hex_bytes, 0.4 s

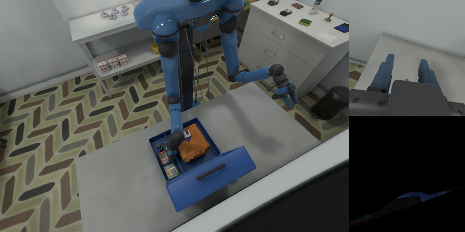R -146 1018 353, -46 86 -22, 43 0 -90, 94. L 640 795 575, 45 57 -69, -84 0 -55, 46. Base. Camera 1823, -6 83 55, 100 8 0

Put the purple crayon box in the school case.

7C2802795800800800000800800800800800800830800800800
